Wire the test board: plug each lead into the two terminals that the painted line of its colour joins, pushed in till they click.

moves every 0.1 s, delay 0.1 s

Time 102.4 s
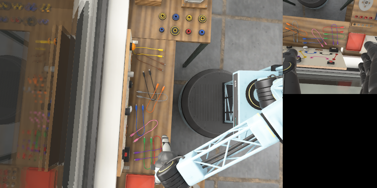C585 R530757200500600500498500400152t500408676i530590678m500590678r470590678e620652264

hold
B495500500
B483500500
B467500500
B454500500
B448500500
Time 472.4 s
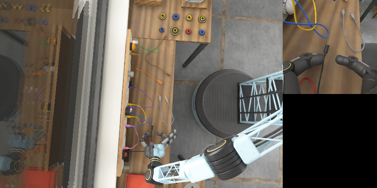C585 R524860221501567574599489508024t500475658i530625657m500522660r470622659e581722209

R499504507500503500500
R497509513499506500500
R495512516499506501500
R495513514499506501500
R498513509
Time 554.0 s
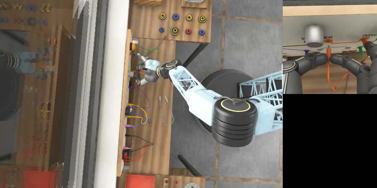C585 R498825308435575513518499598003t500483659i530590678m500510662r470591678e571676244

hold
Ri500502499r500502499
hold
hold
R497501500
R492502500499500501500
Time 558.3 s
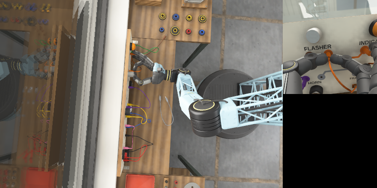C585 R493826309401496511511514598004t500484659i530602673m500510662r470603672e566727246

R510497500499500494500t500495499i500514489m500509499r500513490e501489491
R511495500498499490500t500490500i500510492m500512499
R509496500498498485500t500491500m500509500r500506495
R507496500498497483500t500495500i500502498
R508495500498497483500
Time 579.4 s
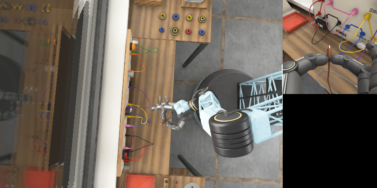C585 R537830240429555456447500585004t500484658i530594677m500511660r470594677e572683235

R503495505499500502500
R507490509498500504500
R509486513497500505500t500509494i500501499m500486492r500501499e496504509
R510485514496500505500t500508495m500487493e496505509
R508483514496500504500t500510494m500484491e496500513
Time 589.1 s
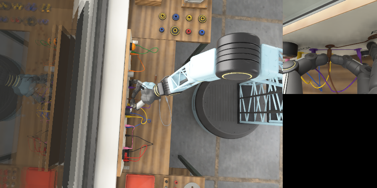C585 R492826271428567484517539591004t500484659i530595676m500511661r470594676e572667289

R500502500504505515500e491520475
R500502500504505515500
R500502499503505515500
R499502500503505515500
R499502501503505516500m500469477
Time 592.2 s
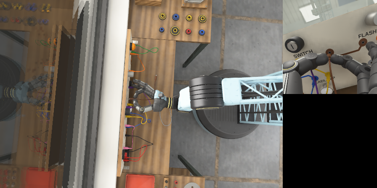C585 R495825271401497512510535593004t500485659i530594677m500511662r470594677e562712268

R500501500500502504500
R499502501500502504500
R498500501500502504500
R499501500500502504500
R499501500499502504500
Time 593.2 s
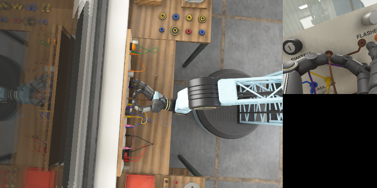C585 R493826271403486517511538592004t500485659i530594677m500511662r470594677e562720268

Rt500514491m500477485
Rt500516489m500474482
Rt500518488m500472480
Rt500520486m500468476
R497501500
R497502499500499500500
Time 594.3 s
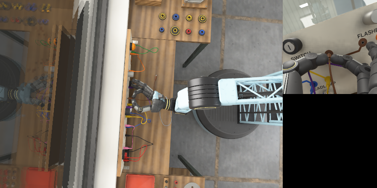C585 R493826271402488516510537592004t500485659i530594677m500511662r470595676e562720268

R497499500500499498500
R497499500500499498500
hold
R497500500500500498500
R497500500500499498500
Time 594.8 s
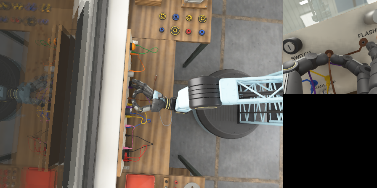C585 R493826271402490515510537592004t500485659i530594677m500511661r470595676e562718268

R497499501500499498500
R497499501500499498500
R497500500500499498500
R497500500500499498500
hold
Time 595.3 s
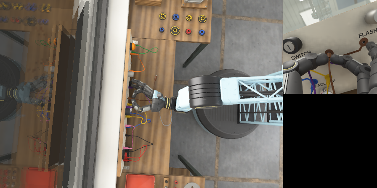C585 R493826271401494513510536593004t500485659i530594677m500511661r470595676e562716269

R497499501500500498500
R497499500500499498500
R497499500500499498500
R497500500500499498500
hold
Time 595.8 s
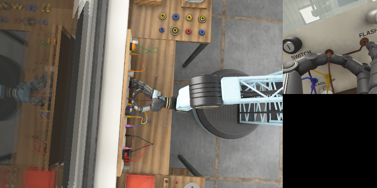C585 R493826271401497512510536593004t500485659i530594677m500511661r470595676e562713269

R497500501500500499500
hold
hold
R497499501
R497499502
R496499503
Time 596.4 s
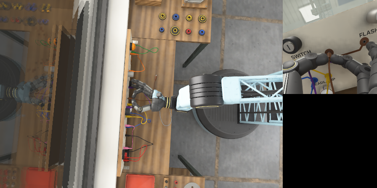C585 R493826271401498512510536593004t500485659i530594677m500511661r470595676e562712269

R496499504
hold
hold
hold
R494499502
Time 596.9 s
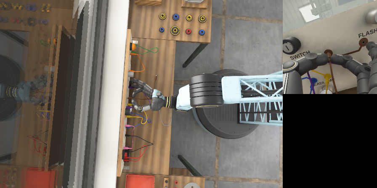C585 R492826272401499511510536593004t500485659i530594677m500512662r470595676e562712270

R491499502
R489499502
R488499501
hold
hold
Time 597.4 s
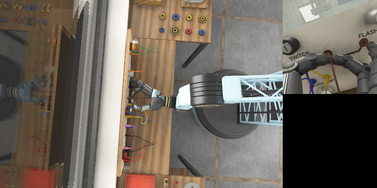C585 R492826272401499512510536593004t500485658i530594677m500513662r470595676e562712270

hold
R489498500
R488498499
R487497499
R486497499
hold
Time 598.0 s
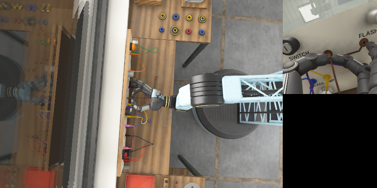C585 R491826272401499512511536593004t500486657i530594677m500513662r470595676e562712270

hold
hold
hold
hold
R496499501500500500500t500514492m500475485
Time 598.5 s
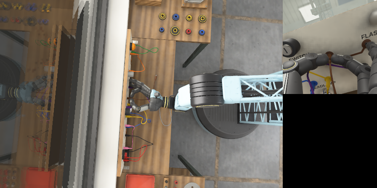C585 R490826272401499512510536593004t500485658i530594677m500512662r470595676e562711270

R499499500t500504498m500492497
R500499500t500499500m500499500e499499496
R501499500499500500500t500500499
R505498500499499498500m500501500
R509496501499498495500t500499500
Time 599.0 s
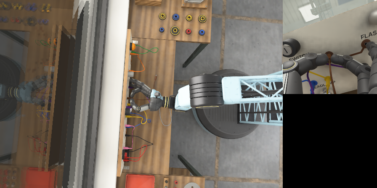C585 R490826272401499512511536593005t500484658i530594677m500512662r470595676e562711269

R511495501499496491500t500497500i500502499m500504499r500502499
R509496501499495487500t500493500i500510495m500507499r500510495
R508496501498494485500t500491500i500517491m500509499r500519489
R508496501498494484500t500492500i500520488m500508499r500518490
R508495502498494483500t500496500i500516489m500505499r500514491
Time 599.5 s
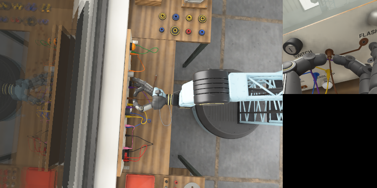C585 R495824272401517504510537592015t500480658i530602673m500518661r470603672e563697272

R507495502498493483500i500514489r500511493e509459506
R508495501498493484500i500510492r500510492
R508496501499494484500r500507494
R506496501499495487500i500503497r500503497
R504497502499496490500i500502499r500503497
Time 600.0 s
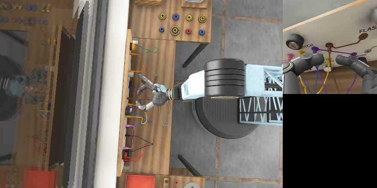C585 R499823272409541494511537592024t500475658i530622659m500523660r470621660e567677275

R502499501499497494500r500503497
hold
Rr500503497
Rr500503497
R503499501501501500500r500506494
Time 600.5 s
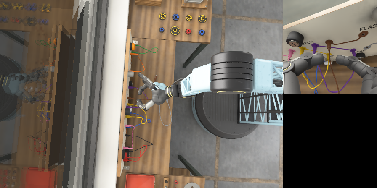C585 R500822273415552489510537592024t500475658i530625657m500523660r470618663e569671278

R515494505504503499500
R529490508508505497500r500507494e507482479
R538488512511509496500e509479470
R540490515511512495500r500503497e509482466
R531498517509515495500r500503497
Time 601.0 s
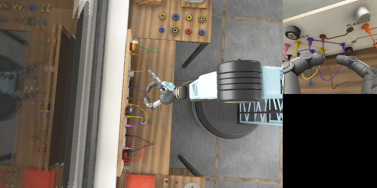C585 R513818277417556503521525595025t500475658i530625657m500523660r470622659e571665271

R519506517507518495500m500499500r500503497
R512512517506519495500
R510512516505519495500
R510513516504520495500r500505496
R509513516504520495500
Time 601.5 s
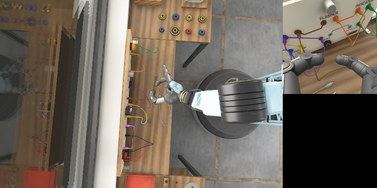C585 R522822287428561533550512586024t500475658i530625657m500522660r470622659e573664258

R509513515503519494500r500502498
R509512516503519494500
R510512516502519494500
R509513516502520494500
R509513515502520494500
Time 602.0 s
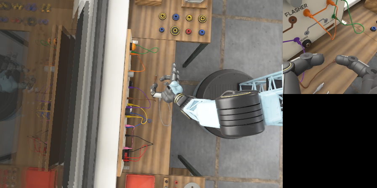C585 R528829296450565557577503564024t500475658i530625657m500522660r470625657e573668249

R509513514501519494500
R508514514500519494500
R506517514500519494500
R502524509500518495500
R498531503500517496500
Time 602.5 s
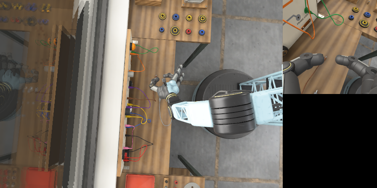C585 R532837303479568570594493534024t500475658i530625657m500522660r470625657e570675250

R493537497499516497500
R490540494499514498500
R490538493499511499500
R492531494499509500500
R495517497499505500500
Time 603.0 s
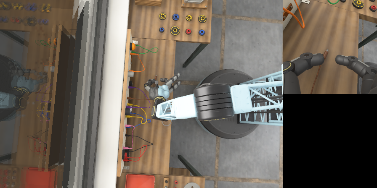C585 R529856301501569572599489509024t500475658i530625657m500522660r470625657e564697259

hold
R500499500
hold
hold
hold
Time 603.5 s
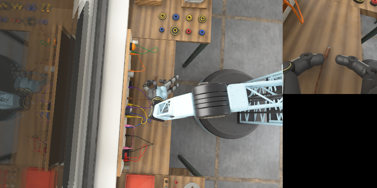C585 R528859300503570572599489507024t500475658i530625657m500522660r470625657e563702260

R499510508501501500500
R497520514
R498523512501501501500
R498517506
R500509501
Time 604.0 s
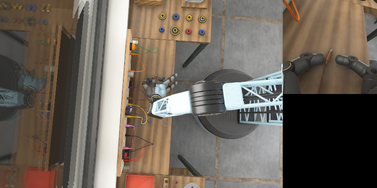C585 R527866305504569572599489505024t500475658i530625657m500522660r470625657e562709262

hold
Rt500502501m500497500
Rt500503501m500495500
hold
Rt500503501m500495500
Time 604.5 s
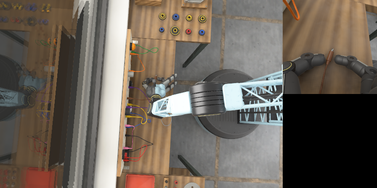C585 R527867305503569572599491505018t500478657i530625657m500519660r470625657e562710262

Rt500503501m500495500
Rm500495500
Rt500503501m500495500
Rt500504501m500495500
Rm500495500
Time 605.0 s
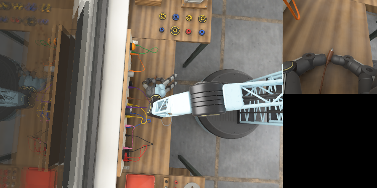C585 R527867305503569572599491505009t500481657i530625657m500512660r470625657e562710262

Rt500499501m500499500
Rt500505497i500497503m500489493r500497503
Rt500512493i500493506m500479485r500493506
Rt500517489i500493506m500473479r500493506
Rt500517490i500492506r500493506
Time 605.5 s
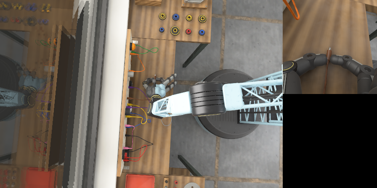C585 R527867305503569572599491505005t500482657i530621661m500510660r470622659e562710262

R502498500t500518490i500492506m500471479r500492506
R501490500i500492506
R500483501i500492505r500492506
R500480500i500492505m500471477r500492506
R500485500t500515491i500492505m500475481r500492505
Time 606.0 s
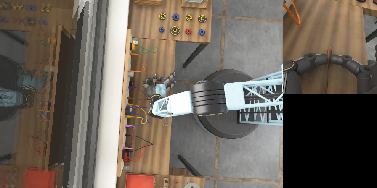C585 R527862305503569572599490505004t500483657i530609669m500510661r470614666e562707262

Rt500511493i500492505m500479485r500492505
Rt500508496i500492505m500484490r500492505
Ri500494503m500485490r500492505
Ri500498501r500493504
Rr500497502
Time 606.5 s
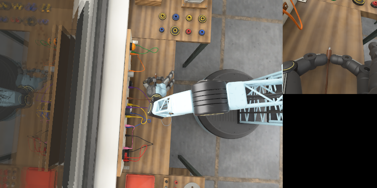C585 R527860305503569572599490505004t500483658i530598676m500510661r470602674e563703263

R500498500500499500500e501497494
R500491500500495500500e502489490
R501483499501489500500r500501499
R501477499501485500500
R501475499501484500500
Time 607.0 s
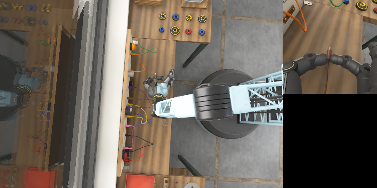C585 R527855305495568573598490516004t500483658i530598675m500510661r470600675e564699259

R500473499501484500500r500499500
R500474499501484500500
R500475499501483500500t500508496r500497501
R500477499501483500500r500497501
R498479498501484500500t500509495m500483488r500496501
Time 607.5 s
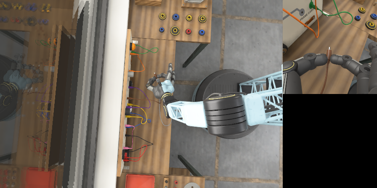C585 R527842304473567569589490545004t500483658i530598675m500510661r470598675e568683249

R496483497501485500500t500508496m500485490r500497501
R493487497500485500500
R492489496500485499500t500510494m500482487
R491490496500485499500t500512494m500479485
R491491495500485499500t500513492m500477482
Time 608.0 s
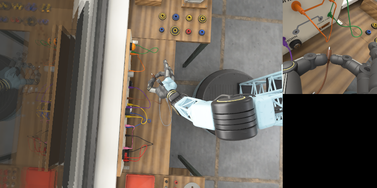C585 R523834302456567559573488568004t500483658i530598675m500510661r470595676e571674247

R491491495500485499500t500515491m500474480e501490511
R491491495500484499500t500517489m500472477e501489512
R491491495500484500500m500471476e501489515
R491491495499485500500t500519488m500469475e501489518
R491491496499485499500
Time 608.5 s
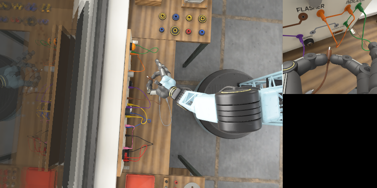C585 R518829299442568545551487585004t500483658i530598675m500510661r470595676e572669252

R489491496500485499500
R484492496500485499500
R477494494500486498500
R468498496499489497500
R462501496499493496500
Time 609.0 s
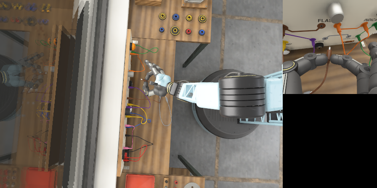C585 R509825296434570529526485595004t500483658i530598675m500510661r470595676e573664261

R466501498e498505501
R475500499500499499500e498506498
R488500500499499500500e499503500
Rt500516491i500499500m500473480r500498501e500500501
R500499501500500500500t500512493i500497501m500477484r500494503
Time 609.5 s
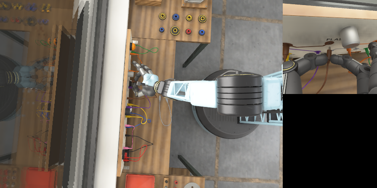C585 R496826295436572525521486597004t500483658i530598675m500510661r470595676e572666263

Rt500509495i500497501m500482488r500495502
Ri500497501r500498501
Rr500502499
hold
Rr500503499
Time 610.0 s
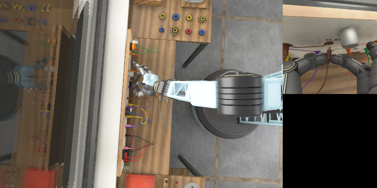C585 R496826295436572525521485597004t500483658i530594677m500510661r470591678e572665262

R497501500
R492501500500500501500
R491500501
R494499501
R498498500501499503500
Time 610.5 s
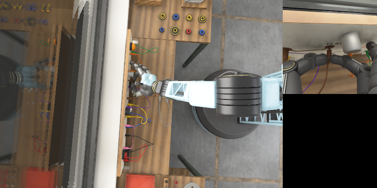C585 R493826295435572525521486597004t500483658i530594677m500510661r470594677e571667262

R499499500502498506500r500501499
R500501501503496510500t500509495
R500501501504495512500
R501501501504495513500t500512494m500480486
R501500501504496514500t500514492m500477483
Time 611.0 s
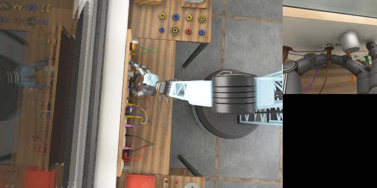C585 R493825295424560524518484597004t500483658i530594677m500510661r470594676e570671264

R501502501504495514500t500516490m500475481
R501501501505495514500t500518489m500472479
R500501501505495514500t500519487m500470476
R500501501504495514500
R500501502504495514500t500519488m500471478
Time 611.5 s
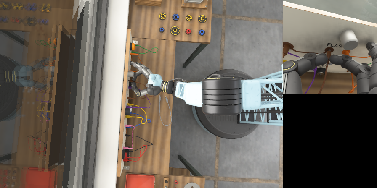C585 R493825295410538521514480597004t500483659i530594677m500509660r470594676e566684263

R500501502504494514500t500520487m500470477
R499501502504494514500
R499502502504495514500e496535498
R499501502504496514500t500520486
R499501502504496514500
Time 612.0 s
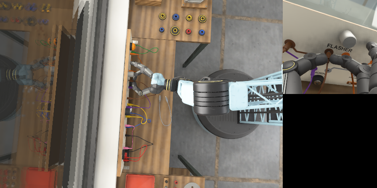C585 R493826296402514513510476596004t500482659i530594677m500509661r470594676e563701263

R499501502503497513500
R499501502503498512500
R499500501502499508500
hold
hold
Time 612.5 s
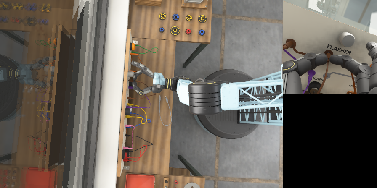C585 R494825296401495509510473596004t500483659i530594677m500509661r470594676e562716264

hold
hold
R495500502
R492500502
R489499503
R487499503
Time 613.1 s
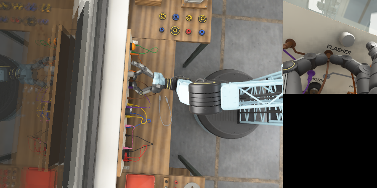C585 R493826296401495509510473596004t500483659i530594677m500509661r470594676e562716264

hold
hold
hold
R497500501t500514491m500478485
R500500500499500500500t500504498m500493497
R501500500t500499500m500499500
